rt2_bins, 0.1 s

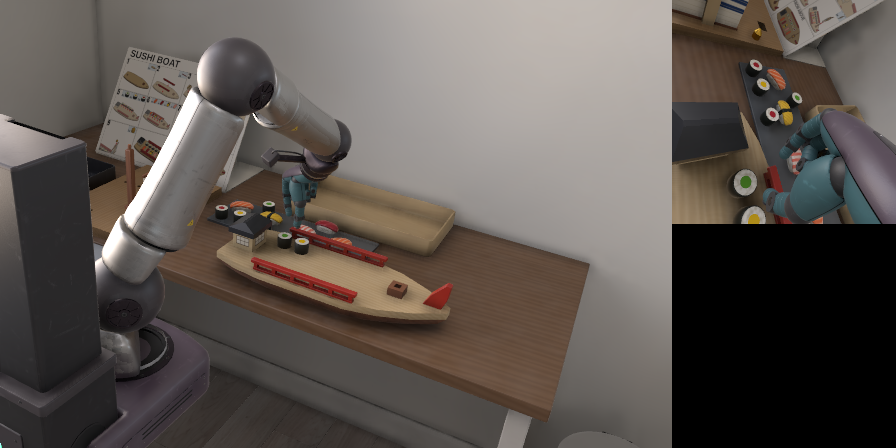R 534 -9 105, 0 0 -100, 65 76 0, 22, tips 15 21 125, 15 73 126, 6 44 74, -10 41 66, -21 39 59. Base. Camera -534 -589 721, 81 37 -46, 46 -88 10

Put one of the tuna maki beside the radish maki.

0 137 142 124 128 128 139 197 128 128 128 128 128 128 128 128 128 128 128 128 128 128 128 128 128 128
